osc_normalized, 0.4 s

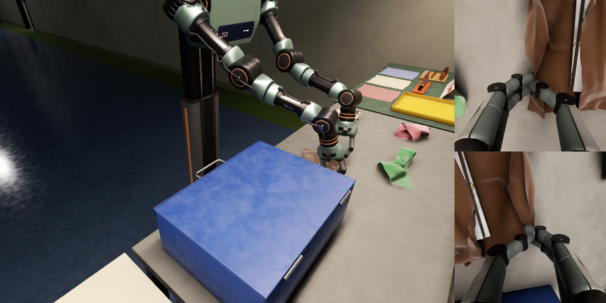R 664 -66 856, 26 19 -95, 93 21 30, 0, tips 0 -1 145, 12 -2 146, -12 7 148. L 629 80 858, 16 -23 -96, -96 -26 -9, 0, tips 0 6 146, 12 -3 147, -12 -3 148. Base. Camera 880 -918 1458, -56 64 -54, 75 66 0

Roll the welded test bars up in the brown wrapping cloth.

[0.032, 0.005, -0.045, -0.009, -0.033, -0.006, 1.00, 0.000, -0.001, 0.001, 0.000, 0.000, -0.004, 0.000, 0.000, 0.000, 0.025, 0.009, -0.042, 0.011, -0.022, 0.009, 1.00, 0.000, 0.000, 0.000, 0.000, 0.000, 0.000, 0.000, 0.000, 0.000, 0.000, 0.000, 0.000]
